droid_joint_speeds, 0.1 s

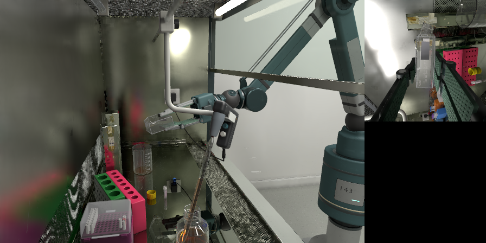R joints 41 24 138 52 18 -138, 829 -606 240, 87 -45 -19, -13 17 -98, 38. Torso joints 13. Camera 1542 -10 458, -79 -57 -23, -59 81 -1

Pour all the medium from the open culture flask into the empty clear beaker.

[-0.17, -0.28, 0.03, -0.87, 0.00, 0.53, 0.80, 0.000]
